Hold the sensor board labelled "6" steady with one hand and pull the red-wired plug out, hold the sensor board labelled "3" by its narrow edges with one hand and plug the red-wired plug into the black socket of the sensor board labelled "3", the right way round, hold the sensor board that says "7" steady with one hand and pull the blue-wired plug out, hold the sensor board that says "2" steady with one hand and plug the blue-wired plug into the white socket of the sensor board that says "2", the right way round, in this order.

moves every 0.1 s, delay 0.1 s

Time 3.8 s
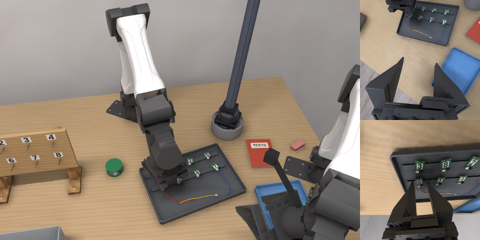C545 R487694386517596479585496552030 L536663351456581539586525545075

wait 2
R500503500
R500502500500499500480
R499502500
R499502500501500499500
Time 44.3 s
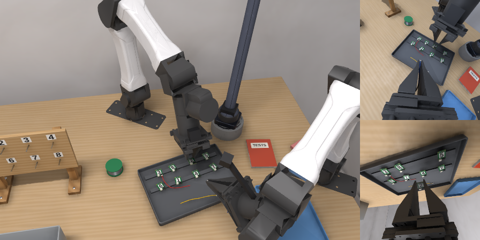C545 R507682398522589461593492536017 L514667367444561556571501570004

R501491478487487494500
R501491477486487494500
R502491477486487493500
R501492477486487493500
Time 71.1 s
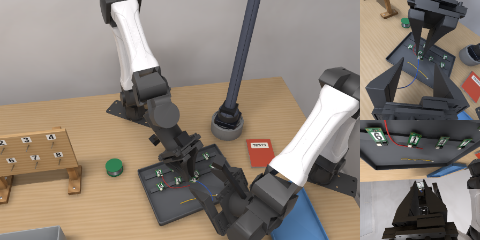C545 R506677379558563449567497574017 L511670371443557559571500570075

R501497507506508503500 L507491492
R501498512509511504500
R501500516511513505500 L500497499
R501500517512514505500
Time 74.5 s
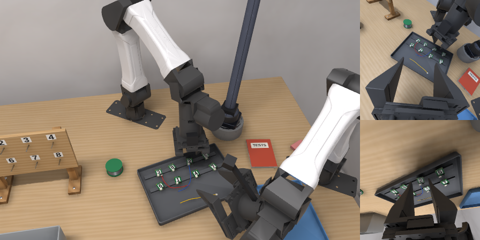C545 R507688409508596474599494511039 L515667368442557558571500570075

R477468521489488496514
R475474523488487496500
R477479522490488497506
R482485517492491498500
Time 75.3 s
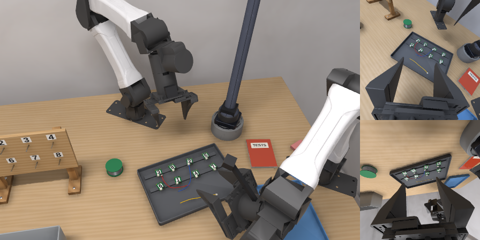C545 R494669421525587457593490535075 L515666368442557558571500570075

hold
hold
hold
hold
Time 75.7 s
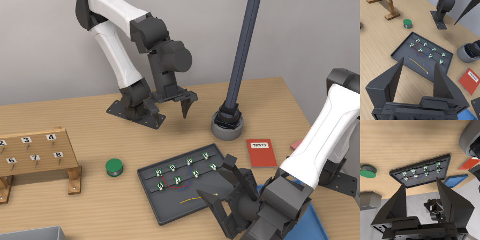C545 R494669421526586457593490536075 L515666368442557558571500570075

hold
hold
hold
hold
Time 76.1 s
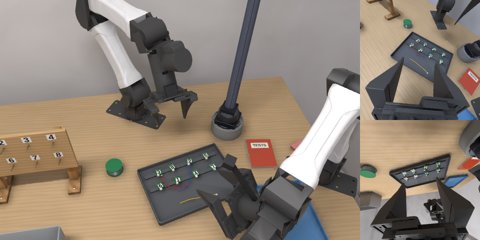C545 R494669421526586457593490536075 L515666368442557558571500570075

done
